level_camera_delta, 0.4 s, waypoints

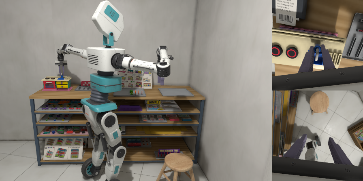R 203 325 1489, 0 100 0, 17 0 -99, 70. L -828 404 2125, 0 100 0, 93 1 38, 22. Base. Camera 565, 1 26 97, 100 -2 0

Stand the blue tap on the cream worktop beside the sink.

R500500500 L500506500500500500478 B500500500
